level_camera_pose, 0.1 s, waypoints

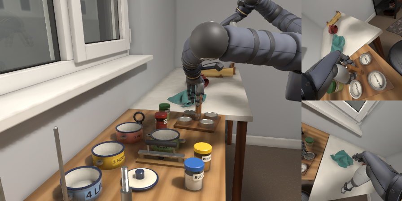R 359 81 1211, 0 100 0, -78 0 62, 96, tips 15 -12 123, 21 106 124, 4 106 125, -13 107 122, -28 104 102. L 196 315 1017, -1 100 0, -35 -1 -94, 18, tips 15 -29 124, 21 -63 126, 4 -61 125, -13 -55 122, -27 -58 110. Camera 413, -1 28 96, 100 3 0
R590520553500600500422500562096t500500500i500500500m500500500r500500500l500500500 L549579504499600500465499406018t500500500i500500500m500500500r500500500l500500500

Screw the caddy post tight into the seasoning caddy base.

L549579504500600499448499415004t502482494i499516495m500505498
